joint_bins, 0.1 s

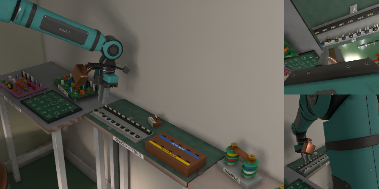R joints -21 16 101 -5 74 160, 695 231 81, -16 -15 -98, 69 -73 0, 22. Base. Camera 959 -1019 764, -7 88 -46, 100 8 1

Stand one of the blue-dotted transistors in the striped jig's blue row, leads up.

126 130 128 127 131 132 50 128 128 128
